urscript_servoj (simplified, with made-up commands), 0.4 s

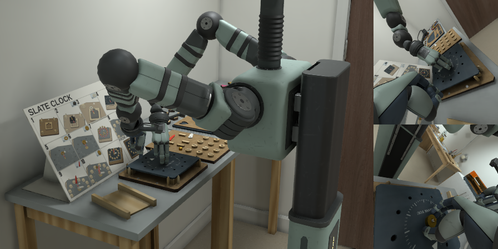R joints 122 3 19 99 -20 -38 -102, 405 -25 50, 0 0 -100, -54 84 0, 30, tips 13 18 105, 20 61 106, 5 60 105, -9 34 55. L joints 131 44 38 129 20 -2 -77, 407 111 110, 1 0 -100, -42 91 0, 0, tips 18 -37 67, 14 -41 105, 5 -36 62, -8 -34 55. Torso joints 717. Base. Camera -424 1337 741, 45 -83 -34, -88 -48 0
right: servoj([2.1263, 0.0519, 0.3332, 1.7352, -0.3527, -0.6551, -1.7805])
right: rq_move(160)
right: set_thumb([0.013, 0.018, 0.105])
right: set_index([0.020, 0.061, 0.106])
right: set_middle([0.005, 0.060, 0.105])
right: set_ring([-0.009, 0.034, 0.055])
left: servoj([2.2950, 0.7731, 0.6555, 2.2506, 0.3513, -0.0337, -1.3456])
left: rq_move(255)
left: set_thumb([0.018, -0.037, 0.067])
left: set_index([0.014, -0.041, 0.105])
left: set_middle([0.005, -0.036, 0.062])
left: set_ring([-0.008, -0.034, 0.055])
set_torso([0.717])
set_base([0.000, 0.000, 0.0000])

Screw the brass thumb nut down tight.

right: servoj([2.0586, -0.2146, 0.2383, 1.4307, -0.4957, -1.1456, -2.2025])
right: rq_move(193)
right: set_thumb([0.013, 0.023, 0.105])
right: set_index([0.020, 0.055, 0.106])
right: set_middle([0.005, 0.056, 0.105])
right: set_ring([-0.009, 0.034, 0.054])
left: servoj([2.2954, 0.7729, 0.6558, 2.2519, 0.3513, -0.0329, -1.3449])
left: set_index([0.014, -0.040, 0.105])
left: set_ring([-0.008, -0.034, 0.056])
